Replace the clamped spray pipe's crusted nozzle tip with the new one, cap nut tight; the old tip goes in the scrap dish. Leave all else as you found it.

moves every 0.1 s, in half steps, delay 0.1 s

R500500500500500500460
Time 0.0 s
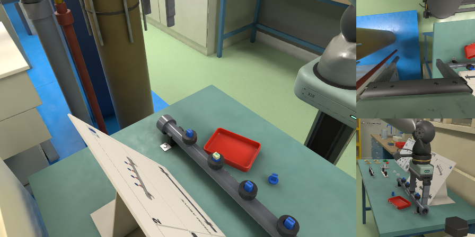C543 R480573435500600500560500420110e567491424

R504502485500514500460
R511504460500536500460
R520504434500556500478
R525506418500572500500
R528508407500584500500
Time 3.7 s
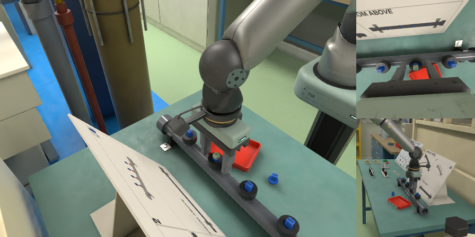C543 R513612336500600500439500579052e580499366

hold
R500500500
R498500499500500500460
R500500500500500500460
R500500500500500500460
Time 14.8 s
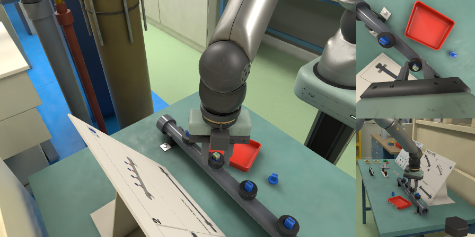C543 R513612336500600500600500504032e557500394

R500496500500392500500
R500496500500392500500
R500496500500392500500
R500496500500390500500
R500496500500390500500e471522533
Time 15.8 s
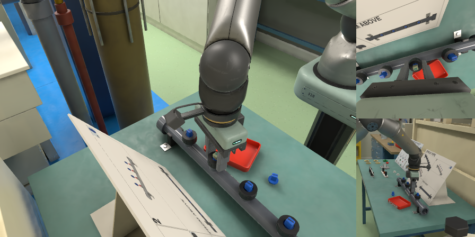C543 R513612336500600500447500585032e544510410

R500496500500438500500
R500496500500478500500
hold
hold
R500496500500500500513
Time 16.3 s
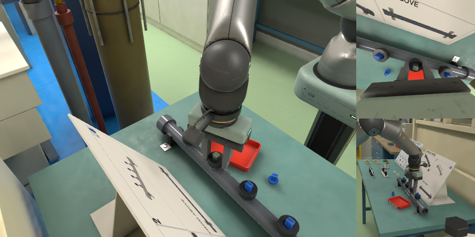C543 R513612336500600500414500551032e540513413

hold
hold
hold
R500500500500508500500
R500500500500546500500
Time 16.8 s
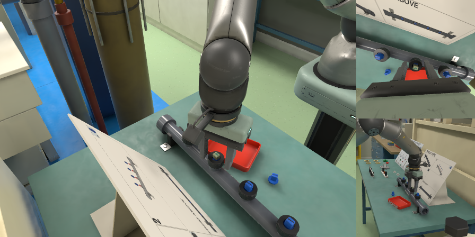C543 R513611336500600500414500551045e541513413

R500502500500586500500e517482483
R502500501500604500500
R502500501500606500500
R501500498500608500500
R498500499500608500500
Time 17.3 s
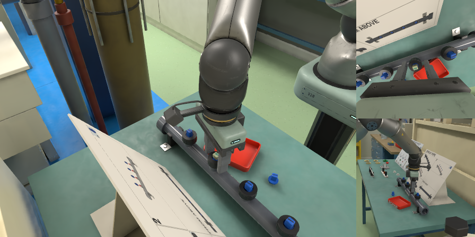C543 R513611336500600500471500596045e545508408

R500500500500606500500
R502500501500606500500
R500500500500608500500
R500500500500608500500
R500500500500606500500
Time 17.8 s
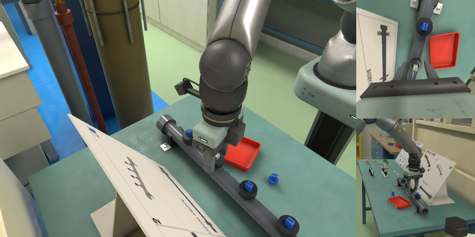C543 R513611336500600500567500574045e553502400

R500500500500606500500e520490478
R500500500500606500500
R500500500500606500500
R500498500500606500500
R500500500500608500500
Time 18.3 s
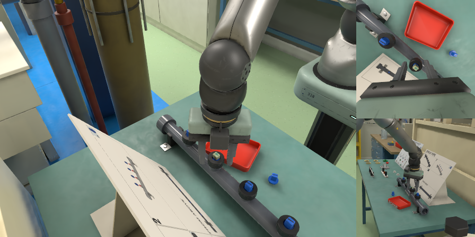C543 R513611336500600500598500481045e559499393

R500500500500608500500
R500500500500606500500
R500500500500606500500
R500502500500606500500
R500500500500606500500
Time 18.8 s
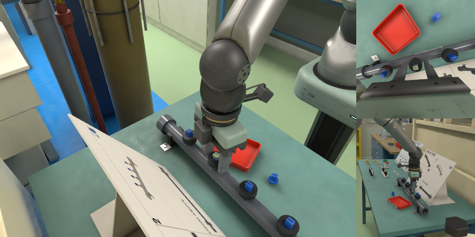C543 R513611336500600500534500406045e565497385

R500500500500608500500
R500500500500606500500e513500480
R500500500500606500500
R500500500500608500500
R501502498500608500500
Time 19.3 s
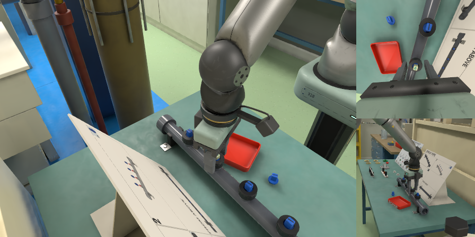C543 R513612336500600500438500422045e570497379

R500502500500606500500
R500500500500606500500
R500500500500606500500
R500500500500606500500
R500500500500606500500
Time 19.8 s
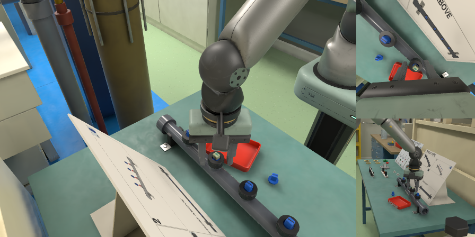C543 R513612336500600500401500513045e575498371

R500500500500600500500
R500500500502562501500
R500502500502520501500
R500502500500502500500
R500500500
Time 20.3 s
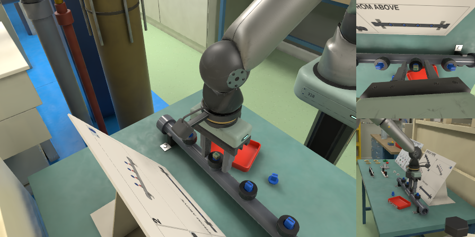C543 R513612336500600500431500573045e580499366

R500500500500500500460
R500500500500500500460
R500500500500500500466
hold
R500500500500492500500
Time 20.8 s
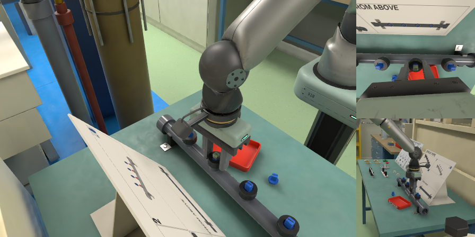C543 R513612336500600500432500573033e579499366

R500500500500454500500
R500500500500414500500
R500500500500396500500e477492532
R500500500500392500500
R500500500500392500500
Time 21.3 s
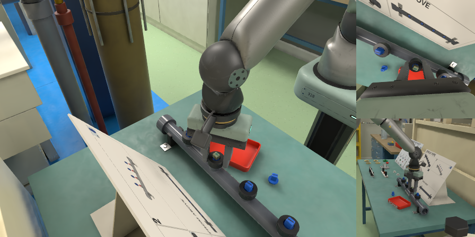C543 R513612336500600500404500527033e576498371

R500498500500394500500
R500498500500394500500
R500498500500392500500
R500498500500392500500
R500498500500394500500
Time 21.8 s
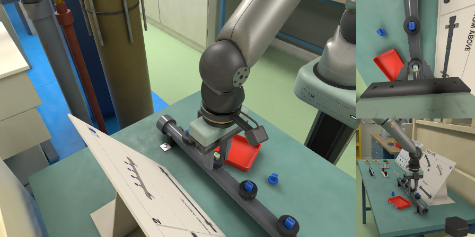C543 R513612336500600500428500431033e571497378

R500498500500394500500
R500498500500392500500
R500498500500394500500
R500498500500394500500e476504530
R500498500500392500500
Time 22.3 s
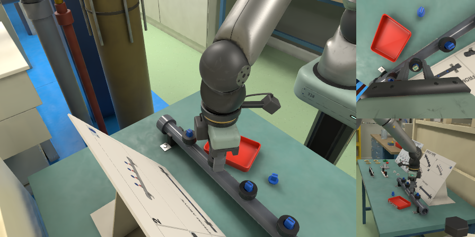C543 R513612336500600500521500402033e566497384

R500498500500392500500
R500498500500394500500
R500496500500394500500
R500496500500394500500
R500496500500394500500
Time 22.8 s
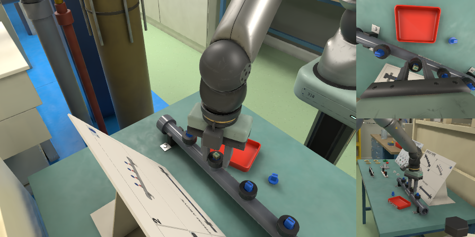C543 R513612336500600500595500467033e560499392

R500496500500392500500
R500496500500392500500
R500496500500392500500e472514532
R500496500500394500500
R500496500500394500500
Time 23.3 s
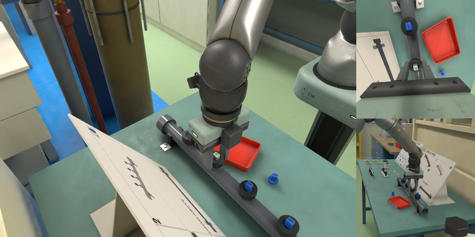C543 R513611336500600500577500564033e553502399

R500496500500392500500
R500496500500392500500
R500496500500394500500
R500496500500394500500
R500498500500392500500
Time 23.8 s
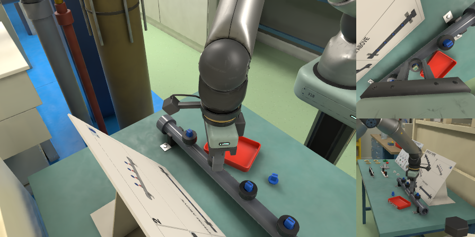C543 R513611336500600500485500599033e547507407

R500500500500392500500e472532529
R502500501500402500500
R502502501500440500500
hold
hold
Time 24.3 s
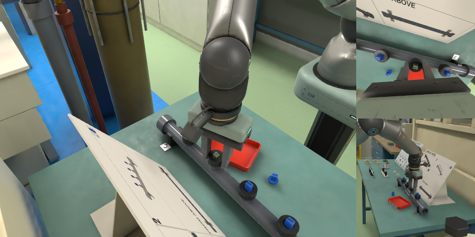C543 R513611336500600500415500552033e541513413

R500500500501500498500
hold
R500500500500500500500
R500496500
R500480500
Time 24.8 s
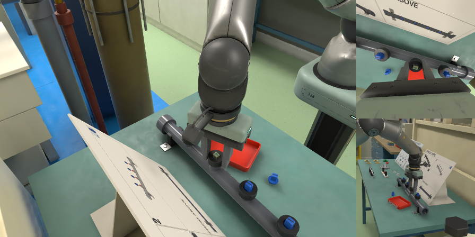C543 R513611336500600500414500551033e540513413

R503462500
R513448503500502500500
R527450508500506500500
R552484516500508500500
R574522523500510500500
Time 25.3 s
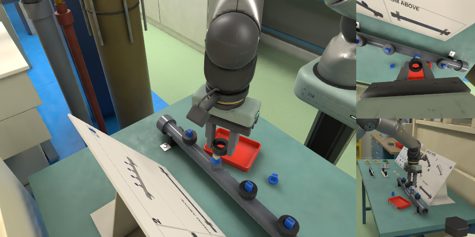C543 R516601337500600500415500553033e545507415

R588544527501510498500
R593552528501510498500e520480503
R590554526500510500500
R587552526498510499500
R578548524498510499500
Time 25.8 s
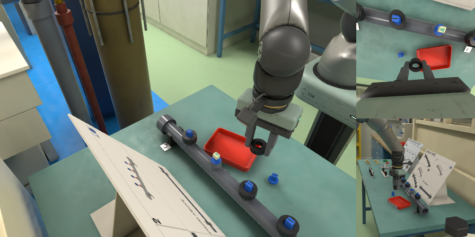C543 R539612344500600500420500561033e553500416

R565544521500508500500
R546544513501506498500
R527544508501506498500
R512538504
R504526501
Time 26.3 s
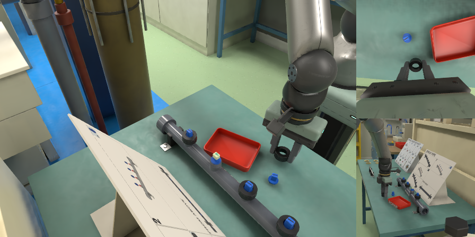C543 R555624349500600500425500566033e554499410

R500514500
hold
hold
R499504502500500500519
hold
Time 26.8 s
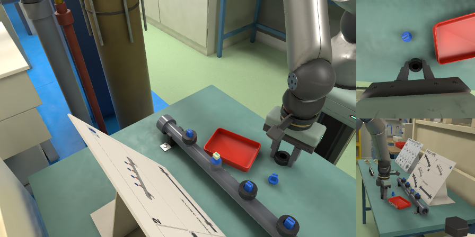C543 R555628349500600500425500567033e553501408

hold
hold
R498488499
R498470499
R494454498500502500478
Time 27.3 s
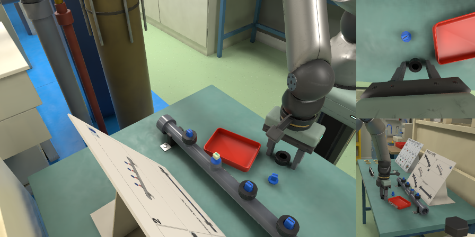C543 R555627349500600500425500567052e553500408

R485442496500504500500
R465442490500508500500
R440448482500510500500
R420456475500510500500
R410462471500510500500
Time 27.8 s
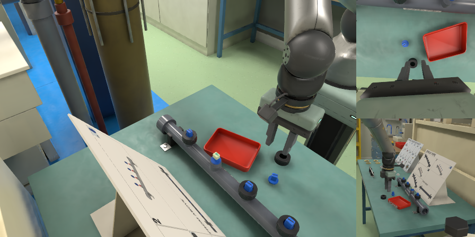C543 R547613346500600500429500570030e558496415

R404466472500510500500
R404468472500510500500
R412472473500510500500
R422478476502510501500
R441498481500508503500
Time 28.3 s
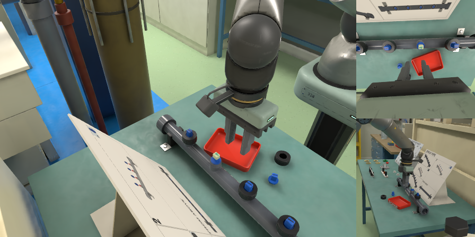C543 R522603339501600500436501577030e550503414

R466524488499504502500
R485536496
R496532499500502500500
R501520498
hold
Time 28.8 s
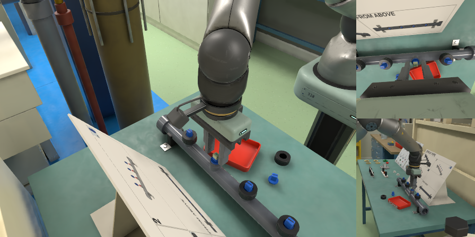C543 R513608336501600500440500580030e544509411

hold
hold
R499500502500500500470
hold
R500500500
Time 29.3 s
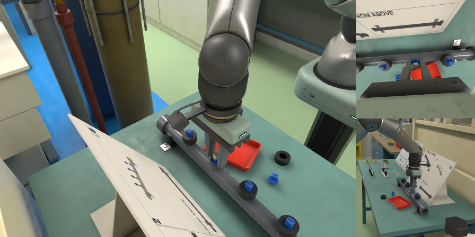C543 R513609336500600500440500580012e544509411

hold
hold
hold
R502480501500504500500
R503460505500510500500e516482513
R516460525500522500500e528468523
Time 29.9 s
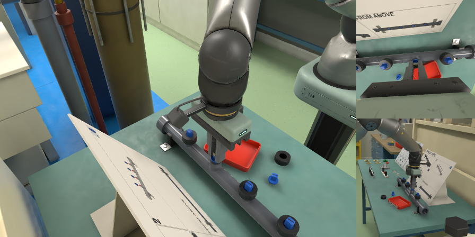C543 R513606336500600500442500581011e545509411

R529474547500532500500e542456531
R540494563500540500500
R545516572500542500500
R541528564500538500500
R532530549501532498500
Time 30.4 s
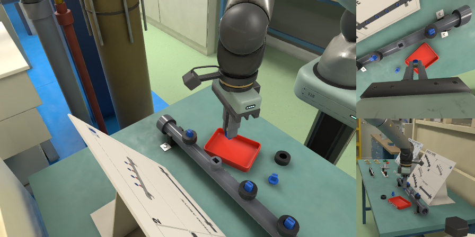C543 R523604351500600500471500596011e556497419

R519532528501520498500
R507530511500510500500
R500518503500504500500
R500506500
hold
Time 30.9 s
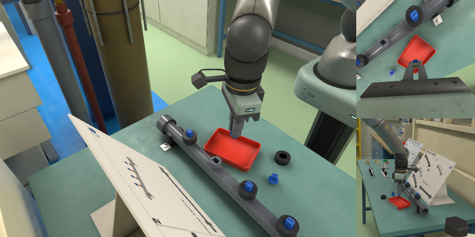C543 R526611356500600500485500599011e559496419

hold
hold
R500518500
R500538500
R500546500
R500544500
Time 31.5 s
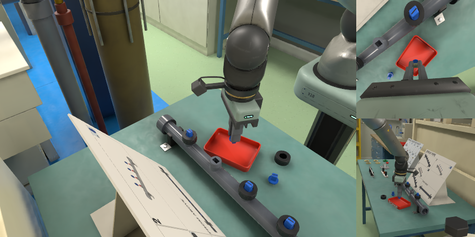C543 R526616356500600500485500599011e556497418

R500538500
R500528500
R500514500
hold
hold
R500502500500500500519
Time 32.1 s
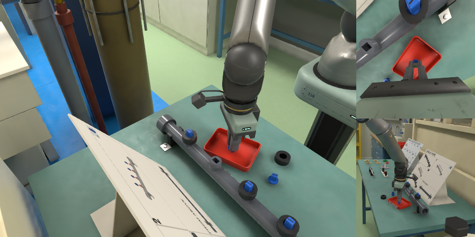C543 R526623356500600500485500599011e552501416

hold
hold
hold
R500490500500502500500
R500472500500504500500
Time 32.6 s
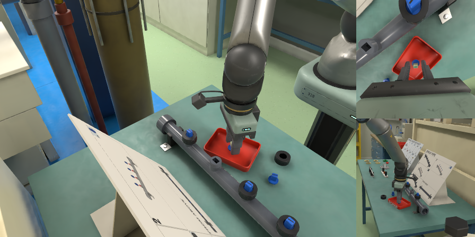C543 R526624356500600500485500599030e552501415

R505454494500510500500
R514444483500520500500
R530448465500530500500
R548464444500538500500
R558480431500540500500
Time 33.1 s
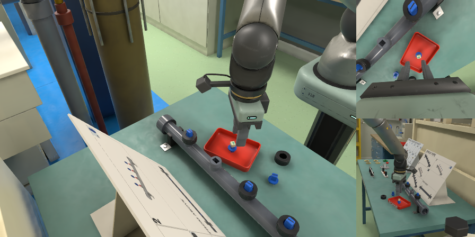C543 R530612352500600500500500600030e560495415

R559488429500538500500
R552498439500534500500
R542512451500528500500
R526522467500520497500
R513526484498512499500
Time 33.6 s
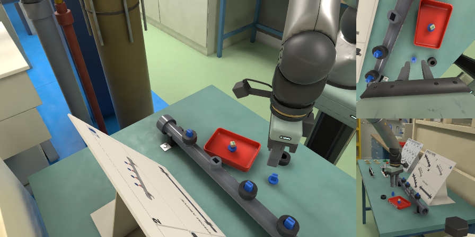C543 R544610335499600500533500594030e565493401

R504522495500506500500
hold
R500502500
hold
hold
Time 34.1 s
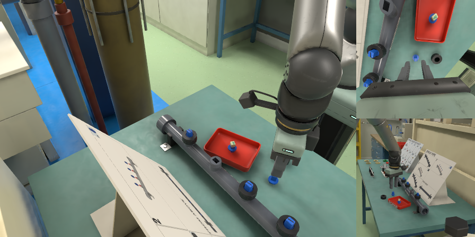C543 R546614333500600500539500592030e563494397

hold
R500516500
R500532500500502500500
R500536500
R500534500
R500528500e483516492
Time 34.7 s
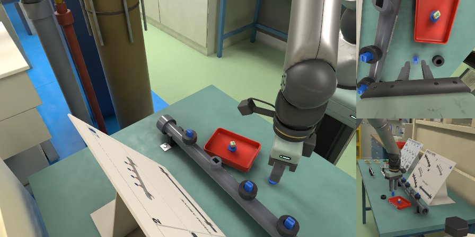C543 R546620333500600500540500592030e561497395

R500520500
R500510500
hold
R500500500
R500500500500502500470
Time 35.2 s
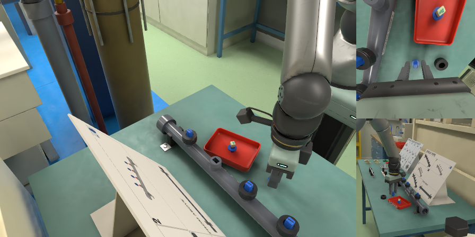C543 R546624333500600500540500592030e558499393

hold
hold
hold
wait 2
R499478502500504500500
R494456501500508500500
